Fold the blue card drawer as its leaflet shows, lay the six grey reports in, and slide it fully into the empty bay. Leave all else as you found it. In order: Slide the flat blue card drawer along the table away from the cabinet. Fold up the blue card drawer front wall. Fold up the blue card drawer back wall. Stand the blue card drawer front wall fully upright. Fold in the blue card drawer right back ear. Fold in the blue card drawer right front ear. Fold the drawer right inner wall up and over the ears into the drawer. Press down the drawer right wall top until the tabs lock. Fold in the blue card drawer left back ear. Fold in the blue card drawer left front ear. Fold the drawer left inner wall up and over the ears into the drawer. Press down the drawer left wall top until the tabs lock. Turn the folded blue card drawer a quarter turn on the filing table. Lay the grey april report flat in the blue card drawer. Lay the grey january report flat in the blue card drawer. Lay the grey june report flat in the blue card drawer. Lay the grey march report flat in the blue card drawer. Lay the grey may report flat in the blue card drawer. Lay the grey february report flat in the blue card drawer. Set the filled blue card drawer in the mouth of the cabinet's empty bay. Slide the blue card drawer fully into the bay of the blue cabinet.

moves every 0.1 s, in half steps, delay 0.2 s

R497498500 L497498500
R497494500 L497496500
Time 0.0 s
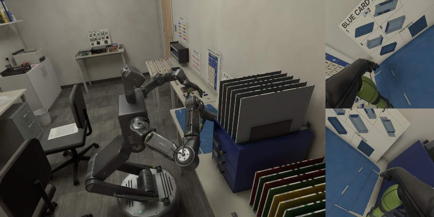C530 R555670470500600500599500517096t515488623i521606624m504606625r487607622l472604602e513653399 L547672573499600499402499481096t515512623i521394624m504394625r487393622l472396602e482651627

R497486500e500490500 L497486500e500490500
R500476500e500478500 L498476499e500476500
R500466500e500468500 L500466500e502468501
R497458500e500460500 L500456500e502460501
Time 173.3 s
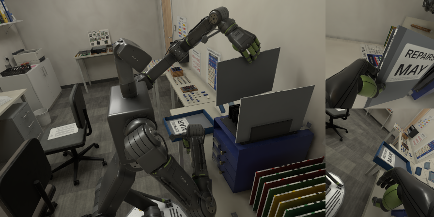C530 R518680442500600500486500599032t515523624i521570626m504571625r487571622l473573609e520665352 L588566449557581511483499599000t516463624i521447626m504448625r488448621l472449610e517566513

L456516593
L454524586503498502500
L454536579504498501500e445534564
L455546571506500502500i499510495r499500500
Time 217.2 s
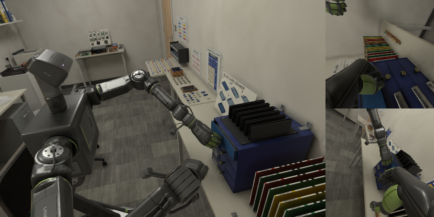C530 R512634352506598516534483592055t515512624i521582626m504582626r487582622l472584609e441606283 L550656421573567512484500599000t515456624i521446626m504450625r488451621l474448609e463592489

L502498504
L508498503
L511496506i499503499
L509496505
L509496505
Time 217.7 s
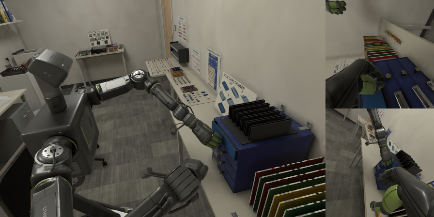C530 R511634352506598516534483592055t515512624i521582626m504582626r487582622l472584609e441606283 L551656422574567512483500599000t515456624i522446626m504450625r488451621l474448609e463592489

L509496505502500501500
L509498505e504484475
L511498506i500502499e505494481
L509498505e503494482
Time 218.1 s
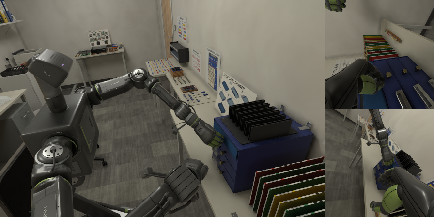C530 R511634352506598516534483592055t515512624i521582626m504582626r487582622l472584609e441606283 L553655422573567512484500599000t515456624i521446626m504450625r488451621l474448609e464589485

L511498506e503494482
L509500505e503500487
L511500506500498500500e503504490
L511498506e503506492
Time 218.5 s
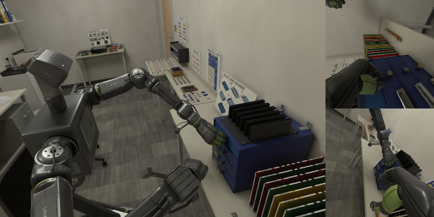C530 R511634352506598516534483592055t515512624i521582626m504582626r487582622l472584609e442606283 L556655422573567512484500599000t515456624i521445625m504450625r488453619l475449608e464588482

Le501504498
L501498506e499496502
Li500503499
hold
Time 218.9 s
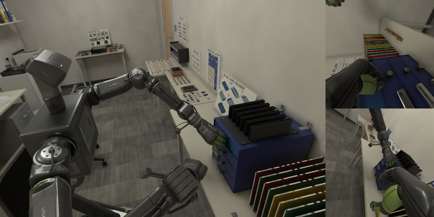C530 R511633352506598517534482592055t515512624i521582626m504582626r487582622l472584609e442606284 L556655422573567512484500599000t515456624i521445625m504450625r489454618l476450608e465587480

L499498507
hold
hold
L481494511t500499500i499501500m500499500r499493503l496496502
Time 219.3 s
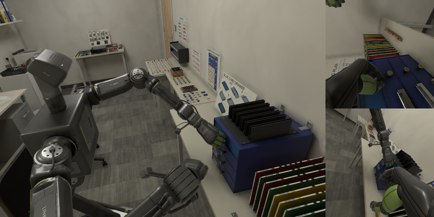C530 R511634352506598516534483592055t515512624i521582626m504582626r487582622l472584609e442606284 L556655422573567512484500599000t515456624i521446625m504450625r489454618l476450608e465587480

L466488514t500509501i500494501m500491501r499487504l495489502
L457488513t500519501i500488500m500483501r499480502l497482501
L453484509t500522501i500484500m500481500r500485500l499483500
L437480509t500515500r500492499l501488499
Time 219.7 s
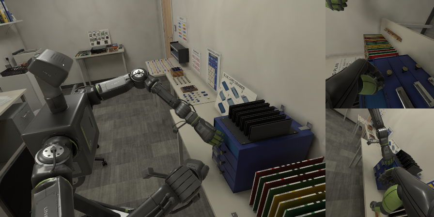C530 R512634352506598516534483592055t515512624i521582626m504582626r487582622l472584609e442606284 L553654424573567513483500599000t515459624i521443626m504445626r488445622l472443610e463590487

L425476512r500493499l501494499
L419474516r500495500
L421476517500500500500m500499500l500498500
L423476518
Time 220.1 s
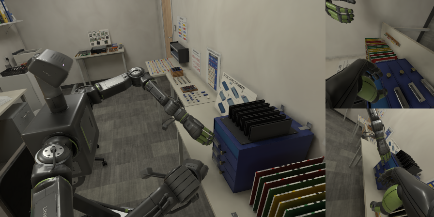C530 R511634352506598517534482592055t515512624i521582626m504582626r487582622l472584609e441606283 L539650426573567513483500599033t515477625i521429626m504429625r487431621l472427609e458592500

L427480517500500500500
L454486510
hold
hold
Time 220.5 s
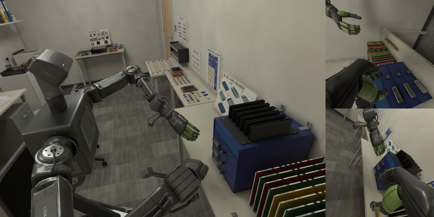C530 R512634352506598516534483592055t515512624i521582626m504582626r487582622l472584609e441606283 L523645429573567512483500599034t515478625i521428626m504428625r487428621l472426609e451592511

L498500499
hold
hold
hold
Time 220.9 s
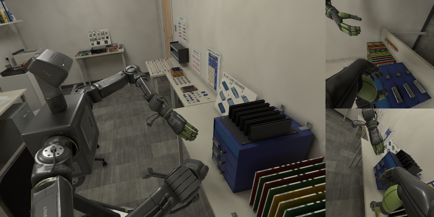C530 R512634352506598517534483592055t515512624i521582626m504582626r487582622l472584609e441606283 L522645429573567513483500599034t515478625i521428626m504428625r487428621l472426609e450592512

hold
hold
hold
hold
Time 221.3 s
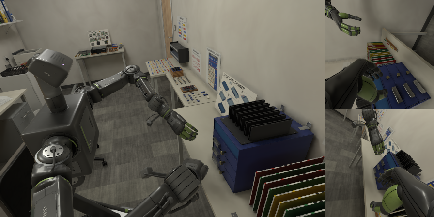C530 R512634352506598516534483592055t515512624i521582626m504582626r487582622l472584609e441606283 L522645429573567513483500599034t515478625i521428626m504428625r487428621l472426609e450592512

hold
hold
hold
hold
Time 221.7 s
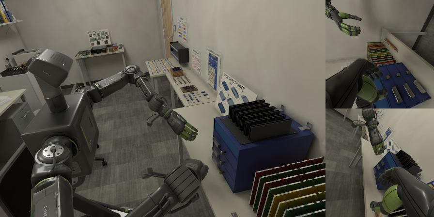C530 R512634352506598516534483592055t515512624i521582626m504582626r487582622l472584609e441606283 L522645429573567513483500599034t515478625i521428626m504428625r487428621l472426609e450592512

done
